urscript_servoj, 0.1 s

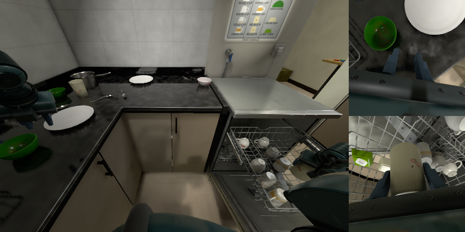R joints 50 105 -95 93 -110 32 66, 244 -691 703, 19 -35 -92, 86 52 -2, 67. L joints 99 57 -82 108 69 -106 67, 496 331 982, 34 35 -87, 40 -89 -20, 34. Torso joints 284. Base. Head -14 37. Camera 114 -21 1226, 78 -19 -60, -24 -97 0
servoj([0.8704, 1.8410, -1.6566, 1.6228, -1.9258, 0.5672, 1.1502]) # right
rq_move(99) # right
servoj([1.7276, 0.9913, -1.4275, 1.8871, 1.2119, -1.8478, 1.1612]) # left
rq_move(177) # left
set_torso([0.284])
set_base([0.000, 0.000, 0.0000])
set_head([-0.2445, 0.6449])

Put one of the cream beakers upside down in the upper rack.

servoj([0.8404, 1.7491, -1.7299, 1.5189, -1.9513, 0.4664, 1.2000]) # right
rq_move(108) # right
servoj([1.7221, 1.0248, -1.5072, 1.8760, 1.1361, -1.8334, 1.1955]) # left
set_base([0.000, 0.000, -0.0001])
set_head([-0.2424, 0.6446])
